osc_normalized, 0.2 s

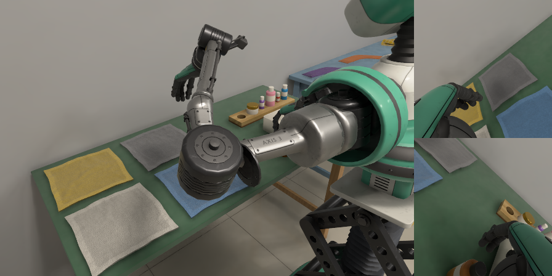R 381 -79 107, 1 0 -100, 100 8 0, 66, tips 15 6 124, 24 87 126, 6 87 126, -10 40 66, -21 39 60. L 427 289 331, 0 0 -100, -100 0 0, 96, tips 15 12 123, 21 -106 124, 4 -106 125, -13 -107 122, -28 -104 102. Base. Camera -214 737 694, 68 -51 -53, -62 -79 -4

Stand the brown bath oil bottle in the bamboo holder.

[-0.004, -0.004, -0.124, 0.000, 0.000, 0.000, -0.38, 0.000, 0.000, 0.000, 0.000, 0.000, 0.000, 0.000, 0.000, 0.000, 0.000, 0.000, 0.000, 0.000, 0.000, 0.000, 0.000, 0.000, 0.000, 0.000, 0.000, 0.000, -1.00, 0.000, 0.000, 0.000, 0.000, 0.000, 0.000, 0.000, 0.000, 0.000, 0.000, 0.000, 0.000, 0.000, 0.000, 0.000, 0.000, 0.000, 0.000]
